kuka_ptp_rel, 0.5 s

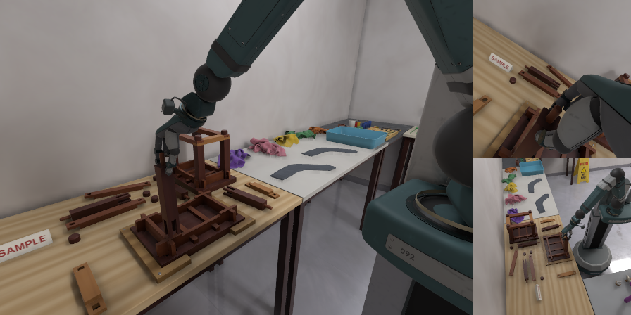R joints 61 20 116 4 23, 350 -474 1062, 24 4 -97, 18 -98 0, 15, tips 15 27 124, 16 69 125, 7 45 63. Torso joints 701. Base. Camera 490 53 1267, -52 -79 -33, -83 55 0

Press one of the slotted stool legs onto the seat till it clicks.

PTP_REL {A1 0.01, A2 0.22, A3 0.14, A4 -0.41, A5 0.03}
GRIP(0.0)
SET_thumb({thumb_x 1.2, thumb_y 0.1, thumb_z -0.1})
